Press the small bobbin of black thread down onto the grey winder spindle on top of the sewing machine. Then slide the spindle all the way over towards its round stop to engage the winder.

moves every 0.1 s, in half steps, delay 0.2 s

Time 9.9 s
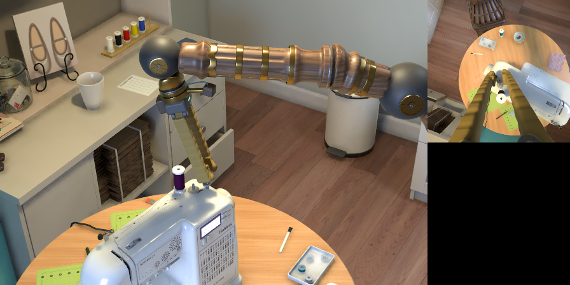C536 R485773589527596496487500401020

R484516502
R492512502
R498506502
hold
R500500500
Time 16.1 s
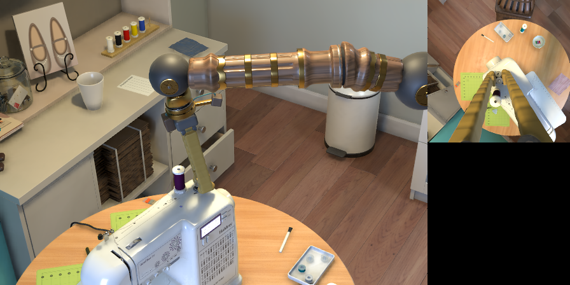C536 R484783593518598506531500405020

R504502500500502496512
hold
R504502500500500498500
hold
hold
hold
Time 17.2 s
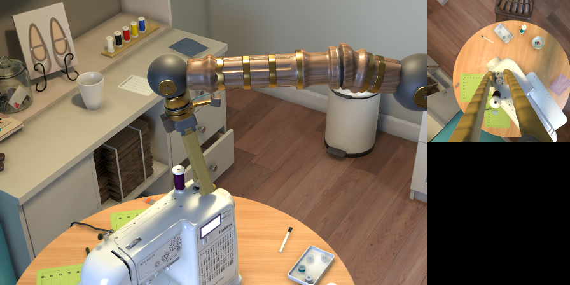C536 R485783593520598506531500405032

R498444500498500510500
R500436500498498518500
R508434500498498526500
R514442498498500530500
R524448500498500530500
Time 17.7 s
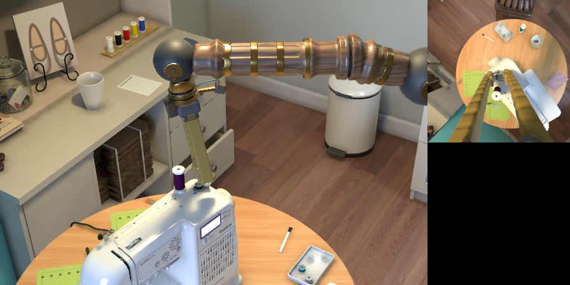C536 R485769593508600505532502405032

R532456498498500530500
R538460498496500532500
R542464498496498532500
R544468497498498530500
R544472497498500526500
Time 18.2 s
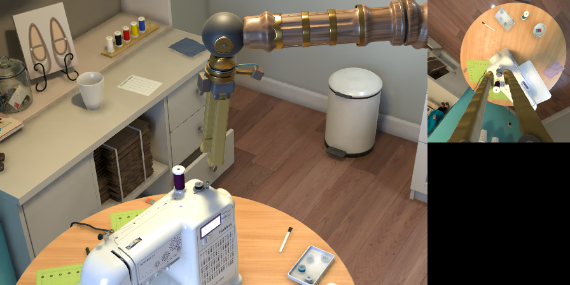C536 R493758592480598503530509405032

R540476500498500522500
R532482500498500516500
R520488500498500510500
R510494500
hold
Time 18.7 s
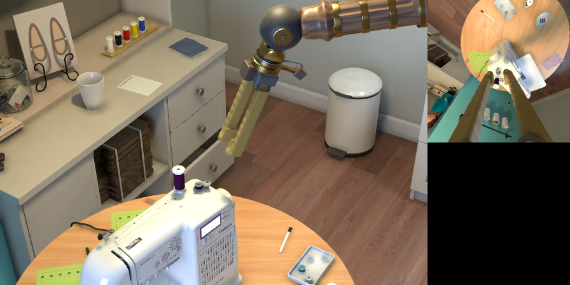C536 R502753592463593501529513405032

hold
hold
hold
hold
hold
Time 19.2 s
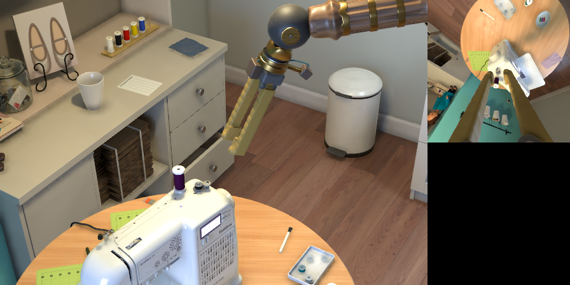C536 R503752592462593501528513405032

hold
hold
hold
hold
hold
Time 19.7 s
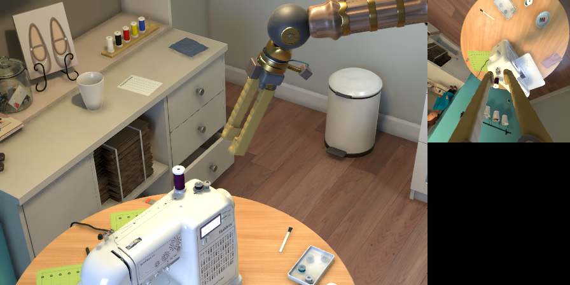C536 R503752592462593501528513405032

hold
hold
hold
hold
hold
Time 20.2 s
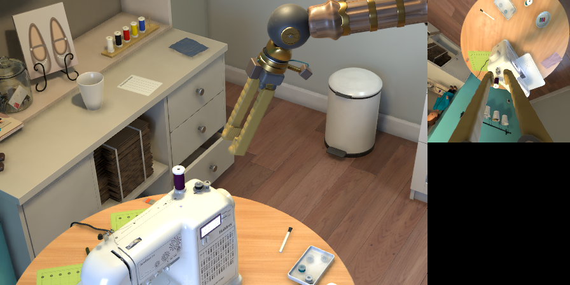C536 R503752592462593501528513405032

done
